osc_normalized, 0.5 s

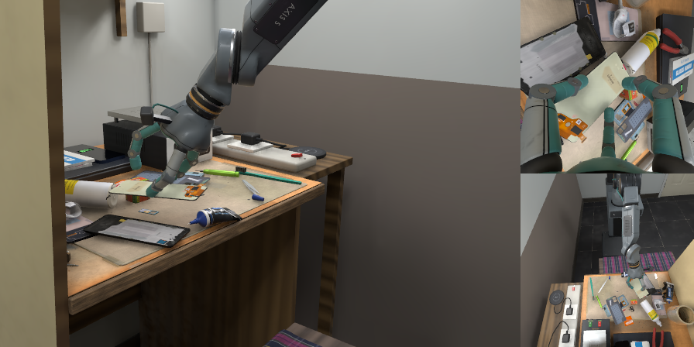R 819 51 74, 54 24 -81, 72 -63 29, 60, tips 0 -40 146, 29 16 145, -34 24 146. Camera 166 614 341, 57 -76 -29, -79 -61 3

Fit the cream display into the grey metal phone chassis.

[0.005, 0.016, 0.004, -0.010, -0.006, -0.031, 0.36, 0.000, 0.000, 0.000, 0.000, 0.000, 0.000, 0.000, 0.000, 0.000]
